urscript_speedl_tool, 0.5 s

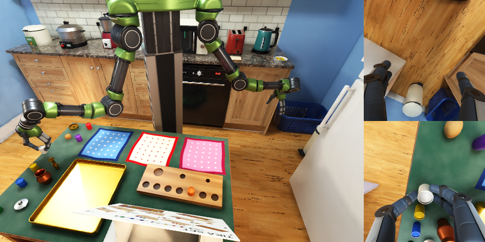R -709 667 611, 0 100 0, 98 0 19, 22, tips 0 -20 145, 12 18 146, -12 21 147. L 690 761 1091, 0 100 0, -32 0 95, 126, tips 0 75 145, 12 -74 147, -12 -74 147. Base. Camera 1534, 0 63 78, 100 0 0

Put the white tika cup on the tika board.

speedl(in_tool([-0.022, 0.187, -0.050, 0.01, 0.00, -0.23]), a=5) # right
rq_move(241) # right
set_thumb([0.000, 0.003, 0.001]) # right
set_index([0.000, -0.006, -0.001]) # right
set_middle([0.000, -0.002, 0.000]) # right
speedl(in_tool([0.000, 0.000, 0.000, 0.00, 0.00, 0.00]), a=5) # left
rq_move(0) # left
set_thumb([0.000, 0.000, 0.000]) # left
set_index([0.000, 0.000, 0.000]) # left
set_middle([0.000, 0.000, 0.000]) # left
set_base([0.000, 0.000, 0.000])
